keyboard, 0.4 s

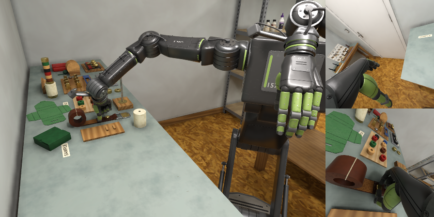R -282 533 936, 0 100 1, -16 -1 99, 5, tips 18 32 106, 18 61 108, 7 43 71, -10 41 64, -22 40 57. L 269 251 458, 0 100 0, 32 0 95, 96, tips 15 12 123, 21 -106 124, 4 -106 125, -13 -107 122, -28 -104 102. Base. Camera 1400, 0 45 89, 100 -1 0

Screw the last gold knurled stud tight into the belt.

R> s2 e36 x5
